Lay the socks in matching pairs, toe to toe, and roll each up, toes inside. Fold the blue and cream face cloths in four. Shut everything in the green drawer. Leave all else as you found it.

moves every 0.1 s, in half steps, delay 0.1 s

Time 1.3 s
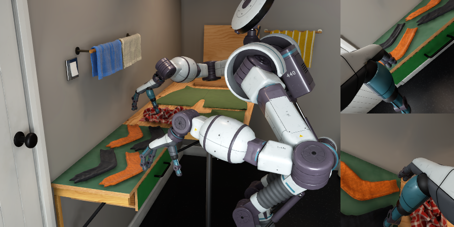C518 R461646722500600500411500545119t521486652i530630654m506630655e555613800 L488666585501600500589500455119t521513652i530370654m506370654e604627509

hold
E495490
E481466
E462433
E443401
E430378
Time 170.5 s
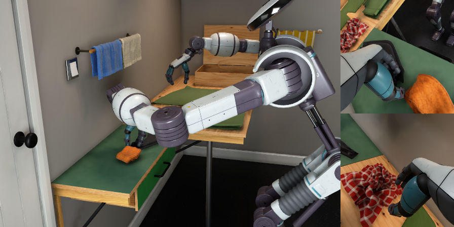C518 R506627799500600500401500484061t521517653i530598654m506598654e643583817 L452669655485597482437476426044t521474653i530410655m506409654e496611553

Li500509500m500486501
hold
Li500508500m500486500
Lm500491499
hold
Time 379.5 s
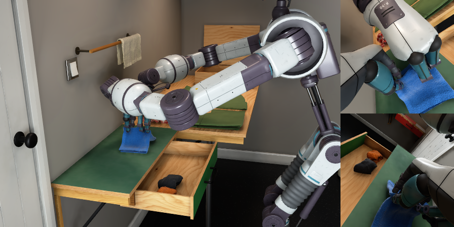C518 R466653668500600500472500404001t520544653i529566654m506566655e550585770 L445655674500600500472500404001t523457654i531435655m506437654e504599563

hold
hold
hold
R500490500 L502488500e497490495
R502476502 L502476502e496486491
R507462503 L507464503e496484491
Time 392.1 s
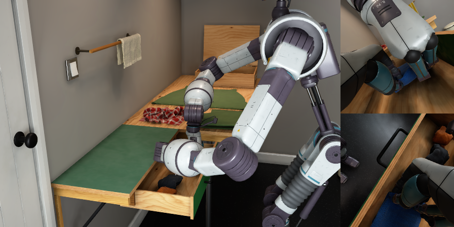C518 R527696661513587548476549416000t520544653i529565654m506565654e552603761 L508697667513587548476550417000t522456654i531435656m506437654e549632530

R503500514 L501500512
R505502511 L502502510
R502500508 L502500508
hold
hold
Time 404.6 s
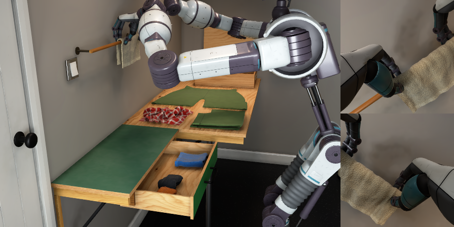C518 R449554770458591505410457511019t522536654i530577656m506575656e595552809 L436555723462591518582542462018t521464654i530424656m506426656e491570600

Rt500509498i500495498m500495498 Lt500490498
Lm500504498
hold
L500504502
hold
hold
hold
L500506502
R500502500
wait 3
R500504500 L501506504
hold
L501506504500500500500
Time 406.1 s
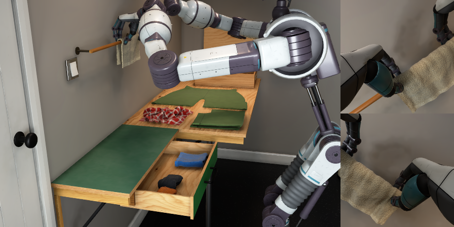C518 R449555770458591505410457511018t521537654i530577655m505575656e595552809 L436555723461590518582543462017t521463654i530424656m505426655e491570600

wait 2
R500502500t501509498m501494498 Lt501489497i500510497
R502500500t501512497i499492498m501493498 L501504504t501486497i500511497m501505498
R502498500t501513497 L503502503i500512497
hold
R502496500m500493497 L502500502
R504494499 L502500502
R504494499 L502500502m500506498
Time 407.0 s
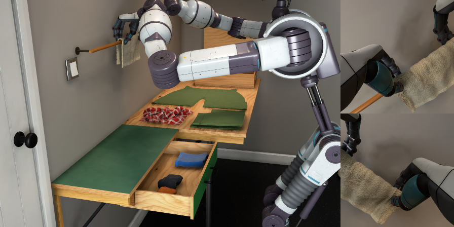C518 R449554770458591505410458511017t522538654i529577655m506575656e596551809 L437555723461590518582543462015t521461654i530425656m506426655e491570600

R504494499i500492498 L504500501
R504494499 L502500502
L502500502t501489497
R502496500i500492498
Rt500510497m500493498 L500502500i499510497
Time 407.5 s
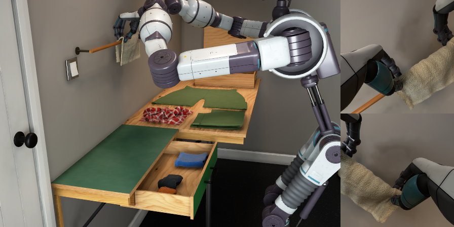C518 R450553770458591505410457511012t522542653i530575655m506573655e596551809 L437554723461590518582543462006t522455653i530428655m506430654e491569600

R500500500 L500502500
Lt500493498
R500502500 L498502500m500503499
R500500500t500505499 L500500500
R500498500 L500498500t500492498
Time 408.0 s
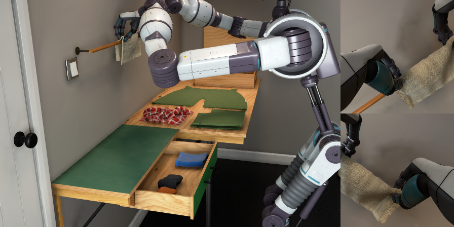C518 R450552770458591505410457511004t522547652i530571654m505570655e596551809 L438553723461590518582543462003t522454653i529431655m506431654e491569600

R500498500i500496499 L500498500
R502498500t500506498m501496498 L502498500
R502496500i500495498 L502498500
R502496500 L502496498i500507498
R502496500m500496499
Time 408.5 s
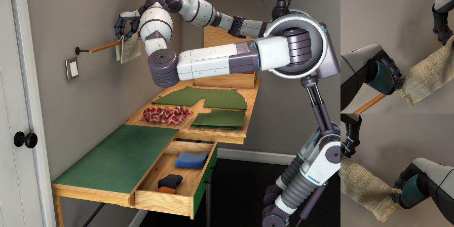C518 R451551770458591505410458511003t522547652i530571654m506569654e596550809 L438553723462591518582542462002t522454653i529431655m506432654e491569600

R502496500 L502496500
R502496500e500490500 Li500508497m500502499
R502496500 L502496500e498490498
R502496500 L502496500
Lt501492498
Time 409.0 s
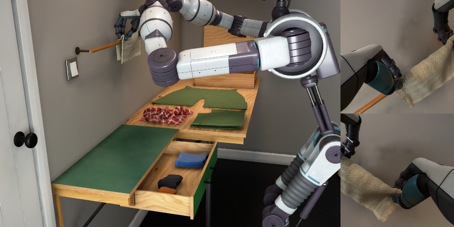C518 R451550770458591505410458511002t522547652i530571654m506568655e596549809 L438551722461591518582542462002t522454653i530432655m506432654e491568600

R500498500 L502500500
L500500500
hold
hold
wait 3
R500496500t501510497i500493498m500495498 L500498500t501487496i499510496m500504499
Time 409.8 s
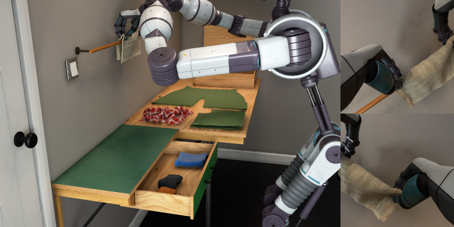C518 R451549770458591505410458511002t522547652i530571654m506568654e596549809 L439551722462591518582542462002t522454653i530431655m506432654e491567600

R502494500t501513496i500491497m501494497 L502494500t501484494i499512495m500505498
R502490500t501514496 L504488499i499513495
R504486499i499491497 L504486499
R504480499 L504482499
R505478497i499490496m500494497 L506480499
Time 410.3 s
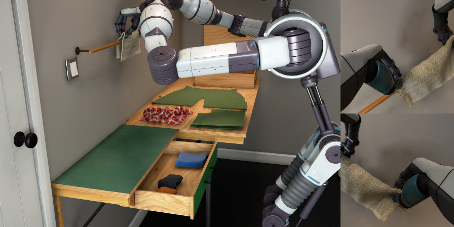C518 R452546769458591505410458511001t523548652i530571654m506568654e596548809 L439548722462591518582542462001t521453652i529431655m506433653e491566601

R507476496t501514495m500493497 L508474498
R509472496 L510472498
R512468497 L514470497
R515466495 L518468496
R521464493 L521462493
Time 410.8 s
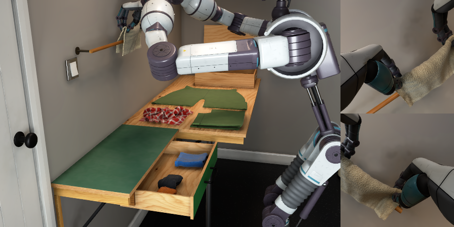C518 R455538768458591505410458511001t522548652i529571654m506568654e596545809 L442540721462591518582542462001t521453652i529431655m506433653e490562602

R527462492e511478504 L525460492e498470500
R531464491 L530464489
R532466489 L534470486
R535474484 L535474484
R539478481 L537478482
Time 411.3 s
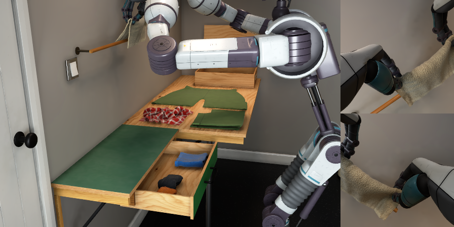C518 R463529765458591505410457511001t522548652i529571654m506568654e600541810 L451531718461590518582543462001t521453652i529431655m506433653e490556601

R542482478 L542482478498498498500
R542486478 L542486478
R539492481 L539492481
R533502480 L534502480e500500482
R525512476 L528514477
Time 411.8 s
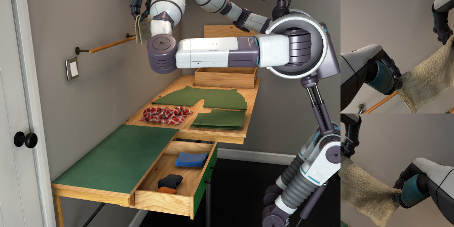C518 R474526760458590505410457511001t522548652i529571654m506568654e605541811 L462528712461591517582542462001t521453652i529432655m506433653e490555598

R520520471 L520522471
R517530467 L515532468
R514536464 L513534464
R511540465e502506502 L509540465
R506540470e500504500 L508540470
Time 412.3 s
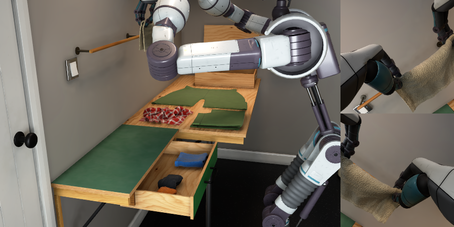C518 R478535751458591505410458511001t522548652i529571654m506568654e607543812 L466537704461591517582542462001t521453652i529432655m506433653e490562589

R502524483 L502524483
R501508494 L501506496
hold
hold
hold
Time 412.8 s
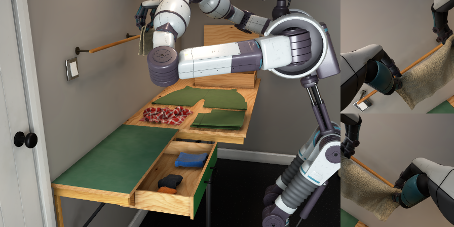C518 R479538748458591505410458511001t522548652i529571654m506568654e607543812 L467540701462591517582542462001t521453652i529432655m506433653e491564587

hold
hold
hold
hold
hold
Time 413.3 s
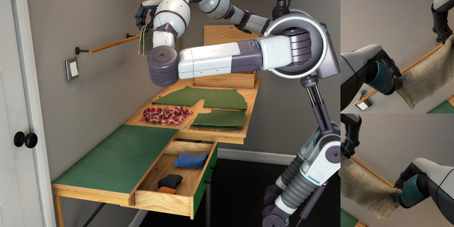C518 R479538748458591505410458511001t522548652i529571654m506568654e607543812 L467540701462591517583542462001t521453652i529432655m506433653e491564587

hold
hold
hold
hold
hold
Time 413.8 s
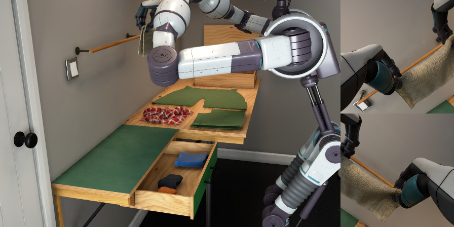C518 R479538748458591505410458511001t522548652i529571654m506568654e607543812 L467540701462591517583542462001t521453652i529432655m506433653e491564587

hold
hold
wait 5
R499510494 L498510492
R498522484 L497522484
R496536472 L496538472
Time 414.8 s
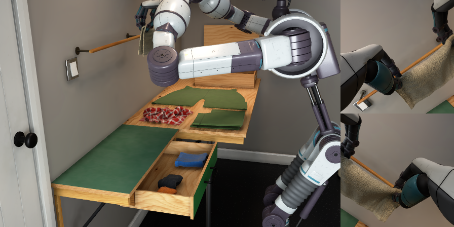C518 R479540748458591505410458511001t522548652i529571654m506568654e606544812 L466541700462591517583542462001t521453652i529432655m506433653e491566585

R494546464 L494548464502502500500e509534451
R493554461 L491554461e514536442
R493556459 L491556459500500500500
R491554461 L489554461
R488560464500498500500 L487560462
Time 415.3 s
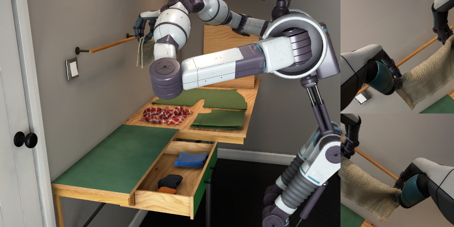C518 R477553738458591505410458511001t522548652i529571654m506568654e601549810 L464555690461591518582542462001t521453652i529432655m506433653e495576570

R484558465e473516490 L483558463
R482556463 L482558463
R479556462 L479556462
R480558464 L477556462e527526445
R478556464 L476556464e527522445
